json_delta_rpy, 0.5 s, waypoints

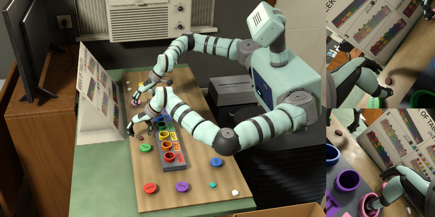R 615 -155 44, -1 0 -100, 100 8 -1, 71, tips 13 -3 104, 18 81 105, 4 80 105. L 659 54 41, -2 0 -100, -98 17 2, 52, tips 12 -7 104, 18 -72 105, 3 -71 105. Base. Camera 734 1069 871, -13 -81 -57, -99 17 -1

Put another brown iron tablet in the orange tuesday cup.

{"right": {"position": {"x": 0.2, "y": -1.6, "z": 45.8}, "rotation": {"roll": 0.0, "pitch": -0.2, "yaw": 0.0}, "grip": 0.86, "thumb": {"thumb_x": -0.5, "thumb_y": 1.2, "thumb_z": 0.2}, "index": {"index_x": -0.1, "index_y": -0.7, "index_z": -0.1}, "middle": {"middle_x": 0.1, "middle_y": 0.2, "middle_z": 0.0}}, "left": {"position": {"x": 0.3, "y": -0.4, "z": -0.1}, "rotation": {"roll": 0.1, "pitch": 0.0, "yaw": 0.0}, "thumb": {"thumb_x": 0.1, "thumb_y": 0.2, "thumb_z": 0.0}, "index": {"index_x": -0.1, "index_y": -0.5, "index_z": 0.0}, "middle": {"middle_x": 0.0, "middle_y": -0.2, "middle_z": 0.0}}}
